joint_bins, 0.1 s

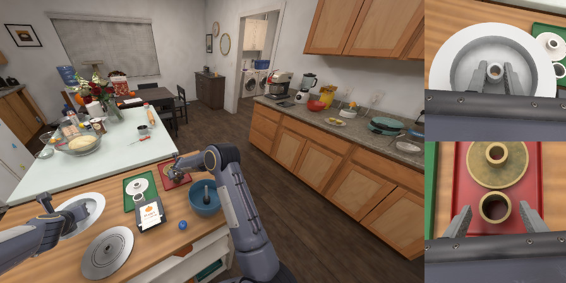R joints -6 56 -4 75 133 -18 35, 707 -157 58, 58 4 -81, 7 -100 0, 74. L joints -27 24 -33 113 55 -9 121, 575 258 195, 76 9 -65, 12 -99 -1, 25. Torso joints 575. Base. Camera 52 -43 728, 73 -40 -56, -48 -87 0

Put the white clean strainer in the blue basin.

123 122 127 137 126 129 130 173 128 128 128 128 128 128 128 1 128 128 128 128
